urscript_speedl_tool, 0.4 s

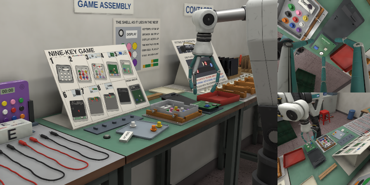R 260 283 1315, -2 100 4, 53 -2 85, 88, tips 0 -47 200, 45 26 200, -45 25 200. Camera 1151, 0 22 98, 100 -1 0

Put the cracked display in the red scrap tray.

speedl(in_tool([0.038, -0.040, 0.001, -0.01, 0.06, -0.11]), a=5)
rq_move(159)
set_thumb([0.000, 0.013, 0.000])
set_index([-0.021, -0.009, 0.000])
set_middle([0.021, -0.009, 0.000])
